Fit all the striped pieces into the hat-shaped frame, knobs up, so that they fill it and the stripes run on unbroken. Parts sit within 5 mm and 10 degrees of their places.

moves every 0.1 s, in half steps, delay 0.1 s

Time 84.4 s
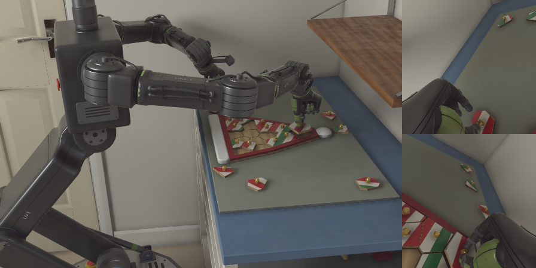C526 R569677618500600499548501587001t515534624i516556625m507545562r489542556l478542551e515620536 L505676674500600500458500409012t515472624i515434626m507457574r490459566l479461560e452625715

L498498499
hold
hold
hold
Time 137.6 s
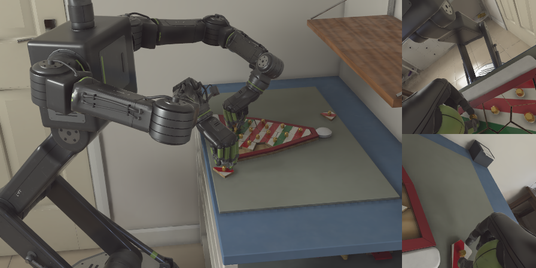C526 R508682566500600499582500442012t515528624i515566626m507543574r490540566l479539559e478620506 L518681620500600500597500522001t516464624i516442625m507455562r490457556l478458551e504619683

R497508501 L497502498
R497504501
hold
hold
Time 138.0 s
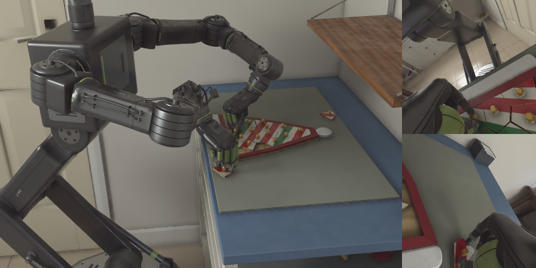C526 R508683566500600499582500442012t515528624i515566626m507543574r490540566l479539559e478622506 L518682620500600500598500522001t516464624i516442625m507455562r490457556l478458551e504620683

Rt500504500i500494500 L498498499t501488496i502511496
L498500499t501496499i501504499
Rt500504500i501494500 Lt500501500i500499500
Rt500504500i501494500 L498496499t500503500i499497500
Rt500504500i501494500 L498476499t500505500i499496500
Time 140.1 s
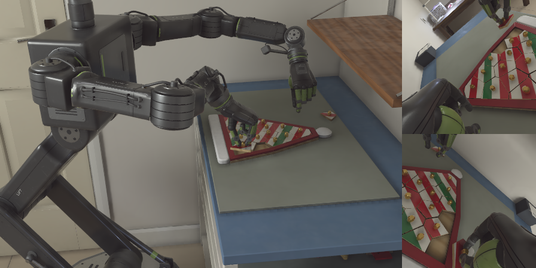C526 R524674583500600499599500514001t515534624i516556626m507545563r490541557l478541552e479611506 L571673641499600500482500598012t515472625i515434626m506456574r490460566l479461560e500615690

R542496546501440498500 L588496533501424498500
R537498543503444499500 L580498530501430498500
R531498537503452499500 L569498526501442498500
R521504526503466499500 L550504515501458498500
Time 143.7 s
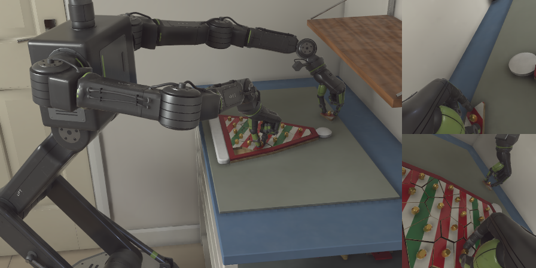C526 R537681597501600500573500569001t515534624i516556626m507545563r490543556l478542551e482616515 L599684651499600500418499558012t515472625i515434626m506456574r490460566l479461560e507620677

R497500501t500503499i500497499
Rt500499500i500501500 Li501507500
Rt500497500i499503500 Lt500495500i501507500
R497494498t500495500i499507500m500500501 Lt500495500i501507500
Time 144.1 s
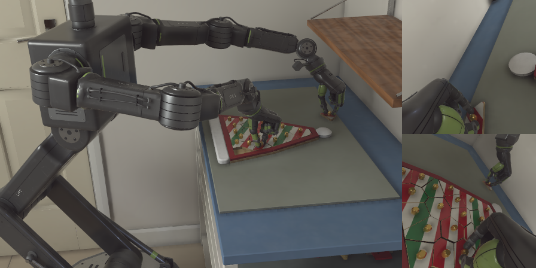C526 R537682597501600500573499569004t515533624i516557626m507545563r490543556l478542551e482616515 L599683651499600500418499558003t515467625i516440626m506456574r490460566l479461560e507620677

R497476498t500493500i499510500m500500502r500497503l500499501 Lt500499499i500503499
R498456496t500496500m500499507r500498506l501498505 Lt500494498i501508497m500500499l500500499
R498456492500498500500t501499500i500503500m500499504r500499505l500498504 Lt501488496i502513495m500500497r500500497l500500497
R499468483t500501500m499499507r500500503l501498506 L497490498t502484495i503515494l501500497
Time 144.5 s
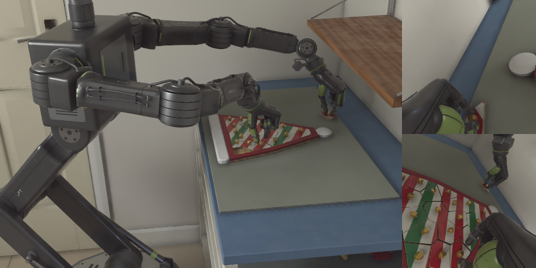C526 R537676596501600500572499569014t515527624i515567626m507544567r490540560l478540554e482614514 L599683651499600500418499558002t515466625i516443626m506456574r490460566l478461559e507620677

R496482469500498500500m499500505r500500502 L497464498m500500497r500500497
R495492456500496500500i500499500m500500505r500500502l501500504 L495440497500498500500m500500497r500500497l501499498
R495496445500496500500r500500502l500500502e486494462 L486444489500492500500t502484495m500500497l501499498e490466527
R496496440500496500500r500500502 L471464479500486500500m500500497r500500497l500500498e485466538
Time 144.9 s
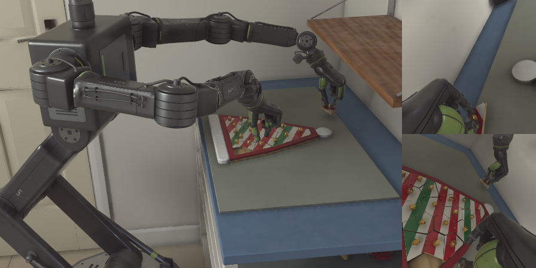C526 R537673589501600500571500571012t515528624i515566626m506543573r490541563l479539559e480612509 L599676651499600500417499556001t515466624i517444626m506456570r490460561l479460556e507617679

R496496440500494500500r500500502 L453484465500476500500m500500497r500500497l500500498e478462545
R495496445500494500500r500500502 L440492452500468500500
R496498450500496500500 L430498446499464502500t502485495m500500497r500499498l500499498
R496498455500496500500 L429498444499462502500e482486524
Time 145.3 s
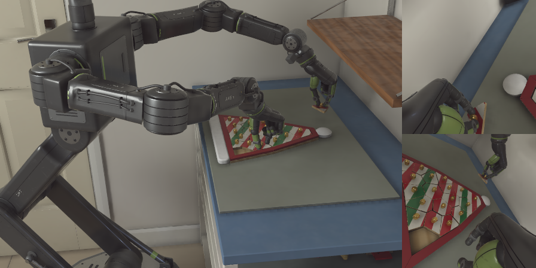C526 R536673577501600500568500573012t515528624i515566626m507543574r490540565l478539559e476611499 L588673643500600501408499540000t515465624i517443626m506456566r490460559l479460553e502608688

R497498457 L429500444499462502500m500500497r500499498l500499498e490510515
R497496453500496500500 L422498436500456500500e501518503
R497496446500496500500 L412496426500448500500e511508486
R494496439500496500500 L402496420500444500500m500499499r499498499e523502467
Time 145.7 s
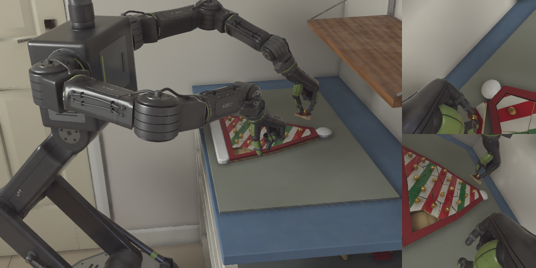C526 R536672567501600500566500575012t515528624i515566626m507543574r490540566l478539559e472611493 L572673631500600500401500510000t515465624i517443626m506456563r490459557l478459551e499607692

R493498436500494500500 L397498417502442501500e537498443
R496496436500494500500 L397498417502442501500
R496496436500494500500 L395498416501442503500e548504407
R497496438 L395498416501442503500e548502388
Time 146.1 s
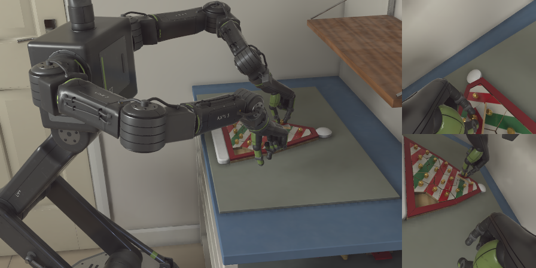C526 R535672554501600500563500578012t515528624i515566626m507543574r490540566l478539559e466613485 L551673614501600500405500469001t515465624i517443626m506455562r490457556l478459551e505608682

R497498438500496500500 L395500416501442503500e542504375
R496500436500494500500e488506485 L399500421501444503500t503485495e533490371
R496498436500494500500e475508479 L410498430502450504500e518472376
R495494442500496500500 L430500446502462504500e508466398
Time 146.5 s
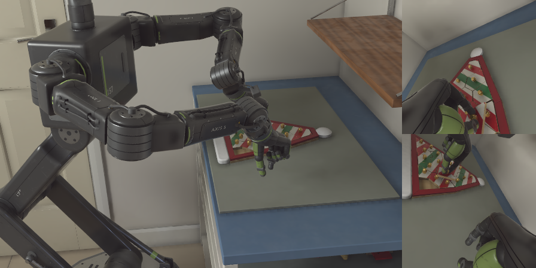C526 R535672540500600500560500580012t515528624i515566626m507543574r490540566l478539559e460614480 L530673597501600499425500433001t515465624i517443626m506455562r490457556l478459551e514607658

R495498449500496500500 L452510464501474503500e501476425
R497496465500496500500 L475518484499486502500e498480458
R498498477 L491526496e498486470
R499498490 L497520501e498490484
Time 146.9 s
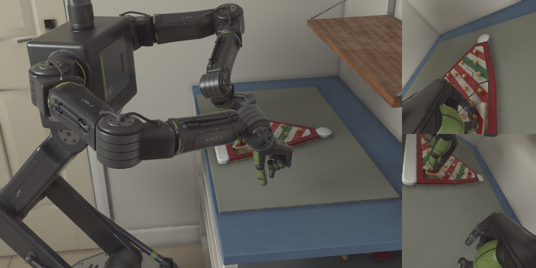C526 R534672530501600501558499582012t515528624i515566626m507543574r490540566l478539559e456615476 L521675590500600500437500422001t516465624i517443626m506455562r490457556l478459551e515602642

L499506502
hold
hold
hold
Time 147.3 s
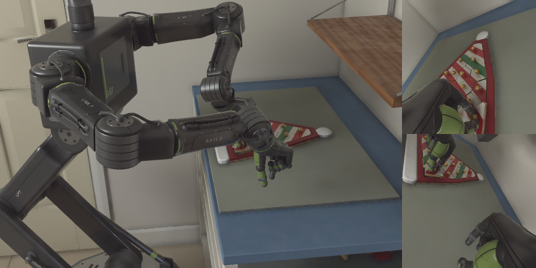C526 R534672529500600500558500582012t515528624i515566626m507543574r490540566l478539559e455615476 L521678590500600499437499422001t516465624i517443626m506455562r490457556l478459551e515600640

L499500502
hold
R500498504 L502502504
L501502506
hold
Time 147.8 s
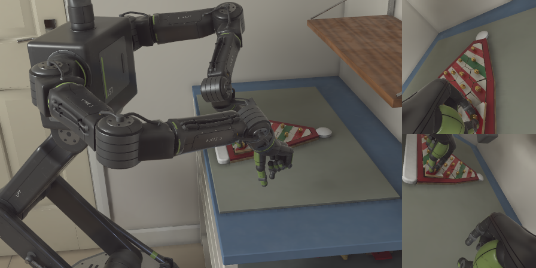C526 R534672529500600500558500582012t515528624i515566626m507543574r490540566l478539559e455615476 L522678591500600499437499422001t516465624i517443626m506455562r490457556l478459551e515600640

Lt504485495
hold
hold
L496498502500494500500
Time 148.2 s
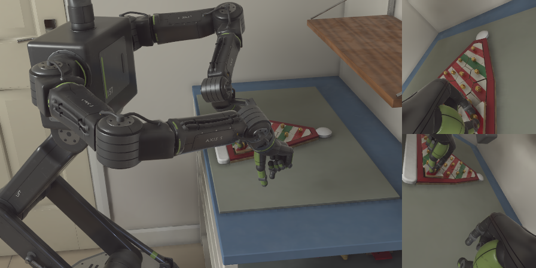C526 R534672529500600500558500582012t515528624i515566626m507543574r490540566l478539559e455615476 L522678591500600499437499422001t517465624i517443626m506455562r490457556l478459551e515601640

L493500503501486498500
L493502503500488500500
L496504502500494500500
L499506502
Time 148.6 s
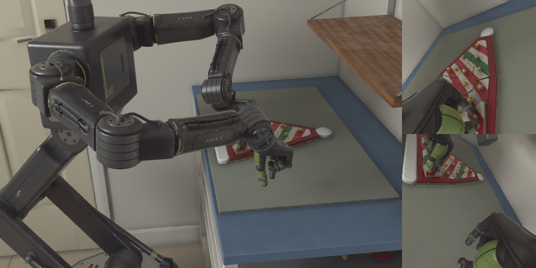C526 R534672529500600500558500582012t515528624i515566626m507543574r490540566l478539559e455615476 L521679591500600500443499418001t517465624i517443626m506455562r490457556l478459551e515602640

L499506502
L499506502
L499498502
Lt501485495i501514495
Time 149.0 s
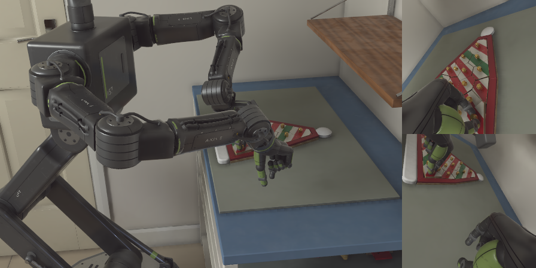C526 R534672529500600500558500582012t515528624i515566626m507543574r490540566l478539559e455615476 L521680591500600500443500418001t517465625i517444626m506455562r490457556l478459551e515602639

hold
hold
hold
hold
L499490502
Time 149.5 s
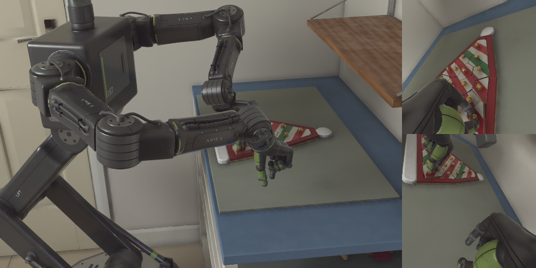C526 R534672529500600500558500582012t515528624i515566626m507543574r490540566l478539559e455615476 L521680591500600500443500418001t517465624i516443626m506455562r490457556l478459551e515602639

L499484502
L499490502
L499500502
hold
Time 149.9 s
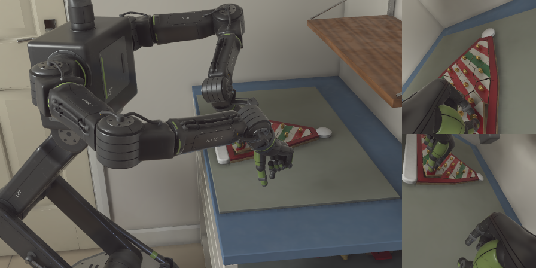C526 R534672529500600500558500582012t515528624i515566626m507543574r490540566l478539559e455615476 L521678591500600500443500418001t517465624i516443626m506455562r490457556l478459551e515601640

Lt500485495
hold
hold
hold
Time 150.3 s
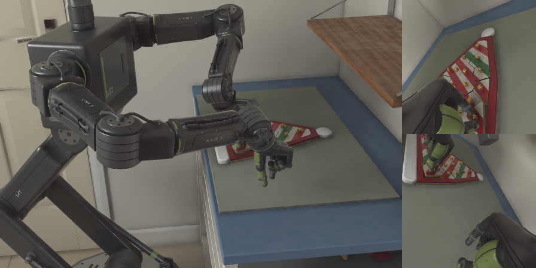C526 R534672529500600500558500582012t515528624i515566626m507543574r490540566l478539559e455615476 L521679591500600500443500418001t516465624i516443626m506455562r490457556l478459551e515602640

hold
L499496502
hold
hold
hold
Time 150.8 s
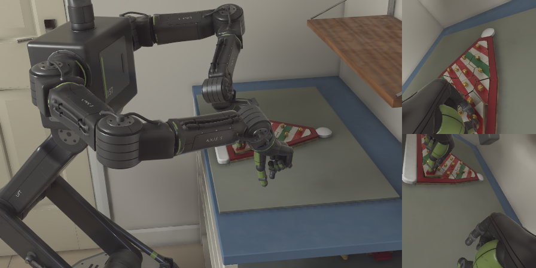C526 R534672529500600500558500582012t515528624i515566626m507543574r490540566l478539559e455615476 L521678591500600500443500418001t516465624i516443626m506455562r490457556l478459551e515601640

L499498502500506500500
L499500502500518500500
L499502502500520500500
L497504501500512500500
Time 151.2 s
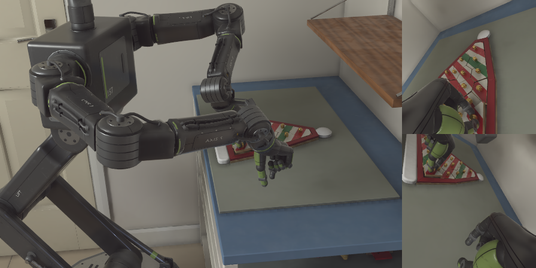C526 R534672529500600500558500582012t515528624i515566626m507543574r490540566l478539559e455615476 L521679591500600500437500423001t516465624i516443626m506455562r490457556l478459551e515601640

L497506501
L499508502
L499506502
L499504502
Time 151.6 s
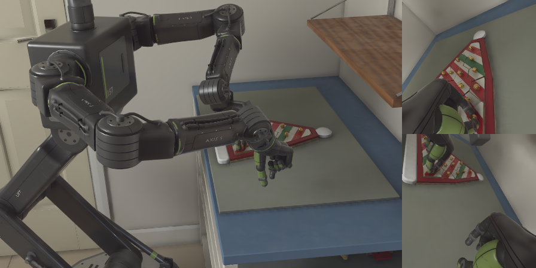C526 R534672529500600500558500582012t515528624i515566626m507543574r490540566l478539559e455615476 L521680591500600500434500425001t516465624i516443626m506455562r490457556l478459551e515602641

L497504501
hold
L499500502
hold
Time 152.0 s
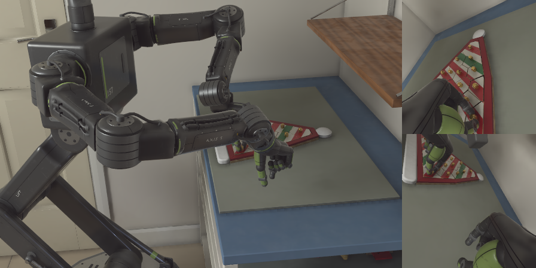C526 R534672529500600500558500582012t515528624i515566626m507543574r490540566l478539559e455615476 L521681591500600500434500425001t516465624i516443626m506455562r490457556l478459551e515603640

hold
hold
L499500502t500492498i501508498
Lt499500500i500501500
R499494509 Lt500502500i500498500
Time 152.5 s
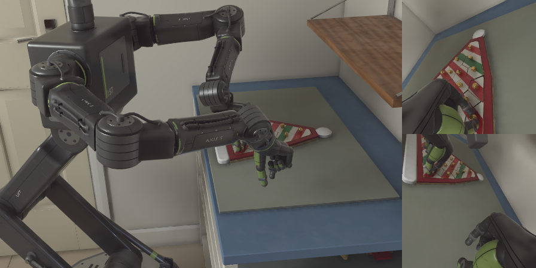C526 R534672529500600500558500582012t515528624i515566626m507543574r490540566l478539559e455615476 L521681591500600500434500424001t516465624i516443626m506455562r490457556l478459551e515603640

R502492518 L498496503t500504500i499496500
R506486535 L498478503t500507499i499491499m500500502r500501502l500501502
R509480549 L501458503t500507500m500503504r501503503l501503503
R511476560 L505452510t500503500m500500505r500502506l501502505
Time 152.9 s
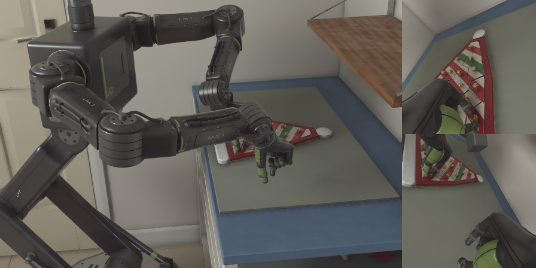C526 R535671533500600500558500582012t515528624i515566626m507543574r490540566l478539559e457615477 L521680591500600500435500424008t515470624i515439626m506455563r490457556l478459551e515602641

R513476568 L515460524i500499500m500502505r500501504e496470528
R514476571 L533466545t500499500m500500507e495472549
R514476571 L548468566r500500502l500500502e492476576
R515478569 L562468585m500499504r500500502e486478588
